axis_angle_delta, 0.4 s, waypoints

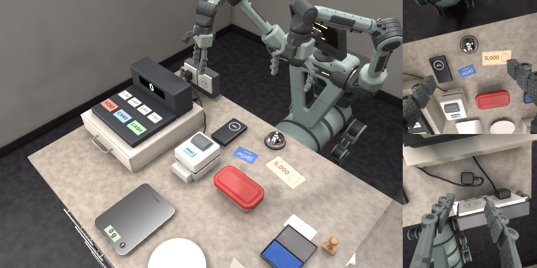R 548 -303 190, 9 -12 -99, -40 -91 7, 55. L 510 96 297, 0 0 -100, 0 100 0, 116. Camera 1314 529 968, -47 -51 -72, -72 70 -3

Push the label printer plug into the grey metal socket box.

right position: 2.6 -0.8 -2.5; rotation: -0.04 -0.12 -0.99 40.4
left position: 0.0 0.0 0.0
